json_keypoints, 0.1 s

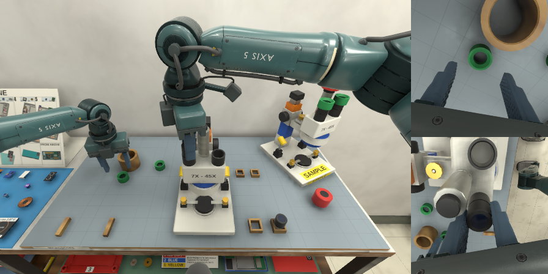R 415 24 1074, 3 1 -100, -97 -24 -3, 28. L 551 278 885, 1 0 -100, 23 -97 0, 57. Base. Head -2 38. Camera 116 -3 1335, 79 -3 -61, -3 -100 0
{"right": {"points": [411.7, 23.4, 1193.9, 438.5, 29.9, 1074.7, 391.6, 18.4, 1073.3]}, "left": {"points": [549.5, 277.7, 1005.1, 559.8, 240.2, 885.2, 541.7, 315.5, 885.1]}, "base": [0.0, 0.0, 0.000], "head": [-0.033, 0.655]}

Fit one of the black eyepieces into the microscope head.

{"right": {"points": [411.6, 23.3, 1193.8, 445.7, 31.7, 1074.7, 384.2, 16.7, 1072.9]}, "left": {"points": [549.5, 277.7, 1005.2, 559.8, 240.2, 885.3, 541.8, 315.6, 885.2]}}
